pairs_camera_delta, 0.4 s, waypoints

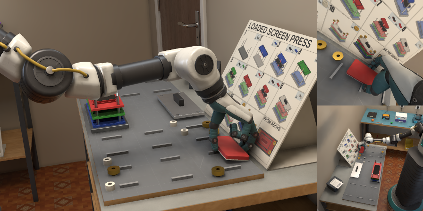R 164 94 1066, -8 95 29, 98 1 21, 52, tips 15 15 124, 24 81 125, 7 81 125, -10 40 62, -21 39 56. Base. Camera 1327, -7 -95 -32

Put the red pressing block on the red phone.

position x=+0 y=-2 z=-2 rotation rx=+0.0 ry=+0.0 rz=+0.1 grip=-15 thumb thumb_x=+0 thumb_y=+14 thumb_z=-2 index index_x=+0 index_y=-9 index_z=-1 middle middle_x=+0 middle_y=-9 middle_z=-2 ring ring_x=+0 ring_y=+0 ring_z=-4 little little_x=+0 little_y=+1 little_z=-3 | base forward=+0 left=+0 turn_left=+0.0
